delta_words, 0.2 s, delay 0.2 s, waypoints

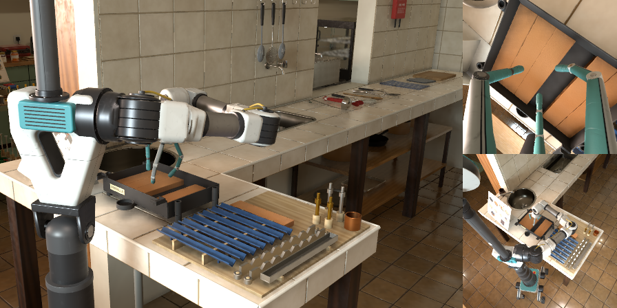R -243 642 1734, -22 96 20, 75 30 -59, 79, tips 0 -46 199, 41 21 200, -41 22 199. Base. Camera 743, 1 31 95, 100 -2 0

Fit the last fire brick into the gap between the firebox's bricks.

R right 68 up 31 near 25 tipaway 2 ccw 17 tipright 3 open 5t500497500i502503499m498502500 B501500500
